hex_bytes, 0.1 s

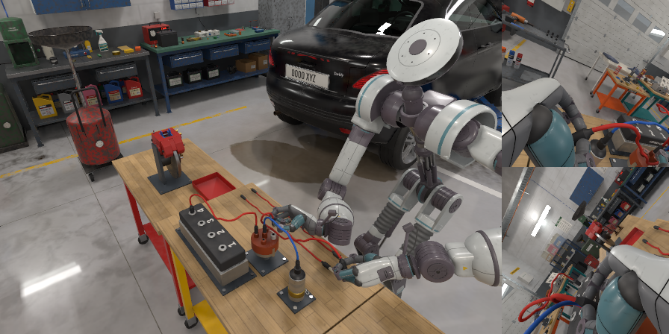R 44 816 928, -95 3 -31, -31 -1 95, 0, tips 23 44 132, 27 71 134, 9 56 78. L 241 781 689, -56 50 66, 76 -1 65, 3, tips 23 -42 132, 27 -73 134, 9 -56 78. Base. Camera 1009, -2 52 85, 100 4 0

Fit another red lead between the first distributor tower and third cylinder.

7BB7EE81C7E881B7F8FFF8008008008008008008008008008227D78247EE7F280BFFF800800800800800800800800800800800800
